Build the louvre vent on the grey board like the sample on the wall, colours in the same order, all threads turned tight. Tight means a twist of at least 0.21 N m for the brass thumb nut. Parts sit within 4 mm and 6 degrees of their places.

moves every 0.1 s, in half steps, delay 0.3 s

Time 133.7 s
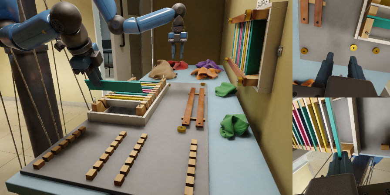C519 R456544412514586548476550417005e380501424 L539539518500600500404500528032e461494519

R506534519
R504516509
hold
R500500500
hold
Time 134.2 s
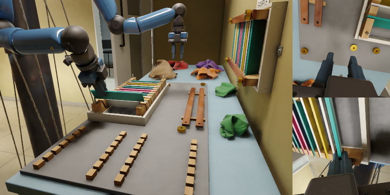C519 R457557423515585551476553418005e375500424 L539539518500600500404500528032e461494519

R500502500
R502510505
R504520514
R505534522
R507544525
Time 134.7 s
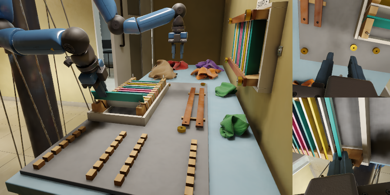C519 R457558424515585551476553418005e374500424 L539539518500600500404500528032e461494519

R508540523
R505528517
R504520514
R502516510500500500513
R501510506
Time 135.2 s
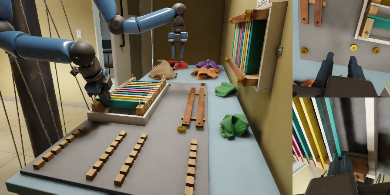C519 R459568429515585551476553418005e375500421 L539539518500600500404500528032e461494519

hold
hold
R499496498 L501500497
R498486490 L503500486
R494470481502500499500 L505498467
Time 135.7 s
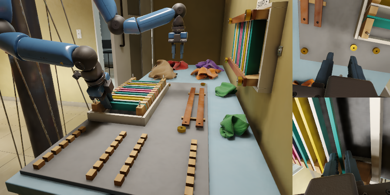C519 R459571431515585551476553418018e376500420 L539539518500600500404500528032e461494519

R489444465501496497500 L514498437
R489422450495488493500 L521498412
R495418443482462484500 L525498393
R504424444471436473500 L527498381
R509440450465422470500 L528498379
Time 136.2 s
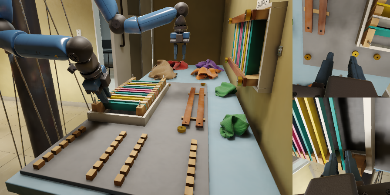C519 R458561425515585551479553418018e375500422 L542539508500600500404500528032e462493516

R512454458463416470500 L528498379
R515462465465412474500 L526498380
R515468469465412480500 L525498382
R514472472469418485500 L524498391
R511476475474426490500 L523498403
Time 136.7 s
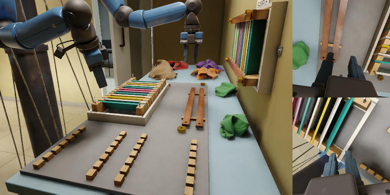C519 R459544412510594533547524415018e379501422 L549539475500600501404500528032e473486503

R507482482480444494500 L517498429
R506488489488466497500 L510498458
R502494495495484498500 L504498483
hold
hold
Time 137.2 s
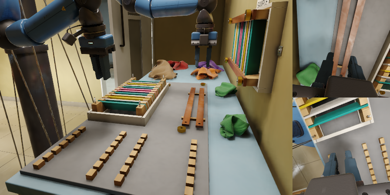C519 R463538405505599514592501460018e385502418 L555539449500600501404499528032e484471487

hold
hold
R500500500 L502500499
R500504500 L502502499
R500512500e500514500 L500512500e498514501
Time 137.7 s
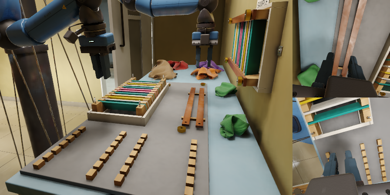C519 R463537405505599513593500464018e386502418 L555539448500600500404500528032e485469486

R498526501e502530499 L498528501e498534501
R499540503e500542500 L498542501e498544501
R501550502e500542500 L502548499e500542500
R502552499e498542501 L502550499e502540499
R499548498e500542500 L500548500e500540500
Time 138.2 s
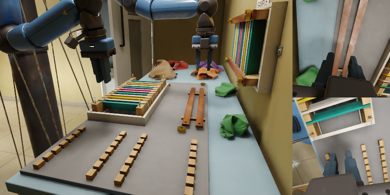C519 R463542405505599513593500464018e386505418 L555543448500600500404500528032e485472486

R497540499e500542500 L498542501e498542501
R498540501e500540500 L498540501e498542501
R501538502e502540499 L500538500e500540500
R500540500e502540499 L500540500e500540500
R500538500e502540499 L500538500e500542500
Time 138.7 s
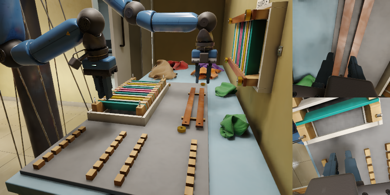C519 R463555405505599513593500464018e385517418 L555557448500600500404500528032e486484486

R500538500e500540500 L500538500e498542501
R500530500e504540498 L500530500e498544501
R500518500e504532498 L500518500e498536501
Le498514501
hold
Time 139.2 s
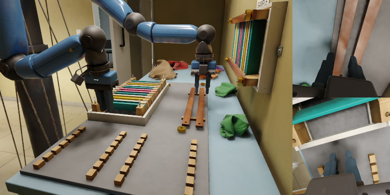C519 R463566405505599513593500464018e385528418 L555568448500600500404500528032e486495486

R498500501
hold
hold
L498510501
L498522501500498500500
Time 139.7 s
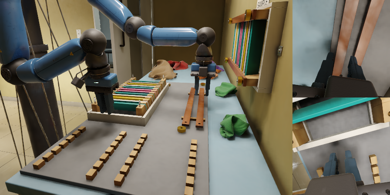C519 R463567405505599513593500464018e386532418 L555569448500600500404500528032e485499486

L499534503
L501538502
L500534500
L500524500499500498500
hold
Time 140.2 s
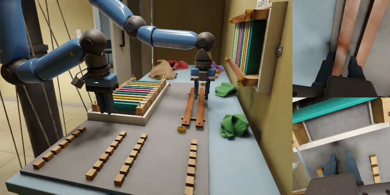C519 R463567405505599513593500464018e386532418 L555575449500600500404500527032e486498486

L500504500
L500500500
L500498500500500500468
hold
L500500500
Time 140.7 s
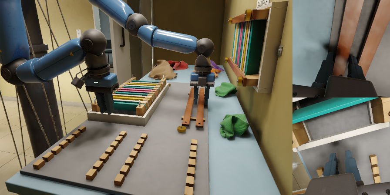C519 R463567405505599513593500464018e386532418 L555579449500600500404500527032e488496485

hold
hold
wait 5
R500494500 L500496500e502492499
R500482500e502482499 L500482500e502480499
R500466500e502468499 L500466500e500466500
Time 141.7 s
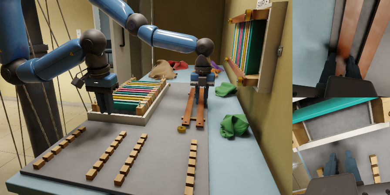C519 R463567405505599513593500464018e386532418 L555579448501600500404500527023e488496485

R500456500e502460499 L500456500e498462501
R498456501e502460499 L498454501e498462501
R498466501e498460501 L498464501e502458499
R500482500e498476501 L500482500e504470498
R500496500
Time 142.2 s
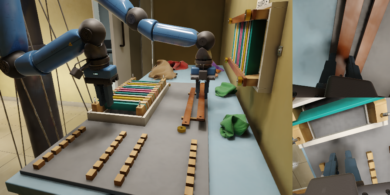C519 R463559405505599513593500464018e386526418 L555571448501600500404501527023e488490485

hold
hold
hold
L491486504
L479476507
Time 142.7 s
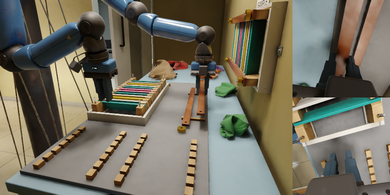C519 R463556405505599513593500464018e386521418 L555568448500600500404500527023e488484485

L457476512
L439478516
L426482520
L412484523
L400484526
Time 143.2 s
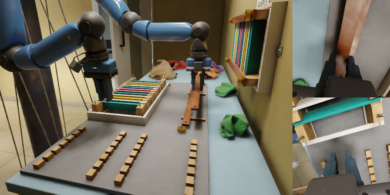C519 R463556405505599513593500464018e386521418 L549563450501600500404501527023e481494488

L396484528
L396486528
L398488527
L408490525501502502500
L434496518
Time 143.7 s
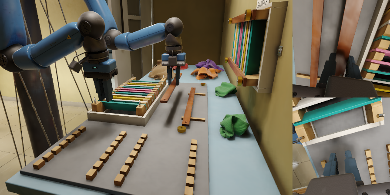C519 R463556405505599513593500464018e386521418 L523559457501600500404501527023e458511498

L461502511
L483504505
hold
hold
hold
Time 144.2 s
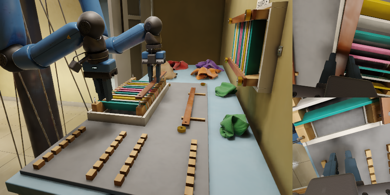C519 R463556405505599513593500464018e386521418 L505557462501600500404501528023e442518506

L499502498
L499506498
L499512498
L500516500499498503500
L500518500501498508500
